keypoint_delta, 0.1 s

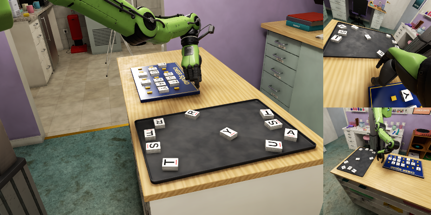R 112 394 906, 20 98 -1, -28 5 -96, 21, tips 15 22 124, 15 72 125, 7 44 74, -10 40 66. Base. Camera 1344, -3 48 88, 100 7 0

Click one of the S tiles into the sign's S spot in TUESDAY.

R500500500500499501500499501t500501500i500500500m500499499r500500500 B494500461
